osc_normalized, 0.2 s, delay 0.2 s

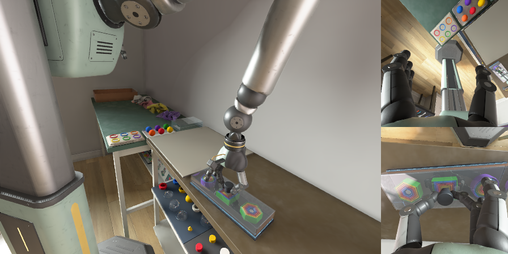R 96 -494 56, -1 -2 -100, 59 80 -2, 19, tips 0 -19 142, 23 78 145, 0 18 144, -23 80 145. L 394 120 440, 0 0 -100, 0 -100 0, 126, tips 0 76 145, 23 -74 147, 0 -74 147, -23 -74 147. Camera -371 -467 435, 91 21 -36, 24 -97 4

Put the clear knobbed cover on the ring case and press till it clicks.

[-0.004, -0.008, 0.042, 0.000, 0.000, 0.000, 0.94, 0.000, 0.000, 0.000, 0.000, 0.000, 0.000, 0.000, 0.000, 0.000, 0.000, 0.000, 0.000, 0.002, -0.014, 0.001, 0.004, 0.000, 0.000, -1.00, 0.000, 0.000, 0.000, 0.000, 0.000, 0.000, 0.000, 0.000, 0.000, 0.000, 0.000, 0.000]
